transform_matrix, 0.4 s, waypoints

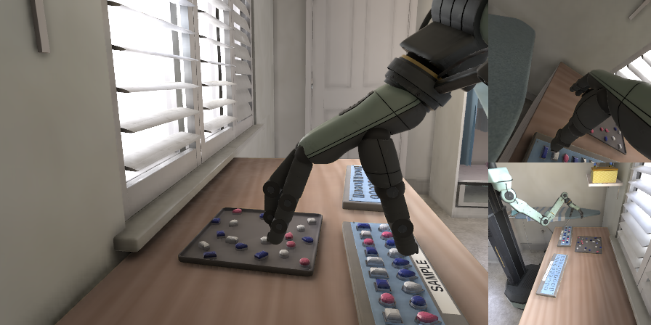R 554 451 165, 0 0 -100, 100 0 0, 115, tips 19 -13 148, 27 125 149, 5 126 150, -16 126 145. Base. Camera 534 831 333, 31 -93 -22, -95 -31 -3
matrix: 0.000 1.000 -0.001 0.554 1.000 0.000 0.000 0.451 0.000 -0.001 -1.000 0.165; gripper: 0.115; thumb: 0.019 -0.013 0.148; index: 0.027 0.125 0.149; middle: 0.005 0.126 0.150; ring: -0.016 0.126 0.145
base: 0.000 0.000 0.000

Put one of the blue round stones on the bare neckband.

matrix: 0.000 1.000 0.000 0.554 1.000 0.000 0.000 0.451 0.000 0.000 -1.000 0.150
